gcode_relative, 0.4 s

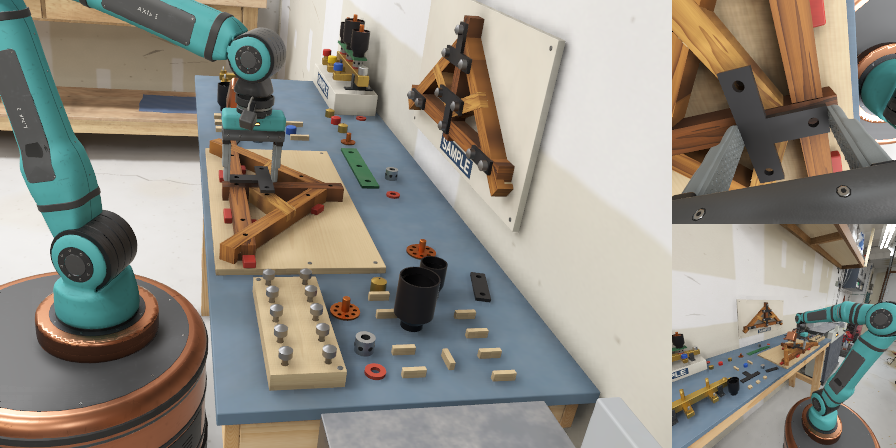R 327 -211 59, -1 0 -100, -98 21 1, 78. Base. Camera -62 -1352 560, 41 80 -44, 91 -40 10

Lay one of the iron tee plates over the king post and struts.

G91 G1 X-0.3 Y-0.9 Z-6.5 A0.0 B-0.4 C-0.5 S67.6
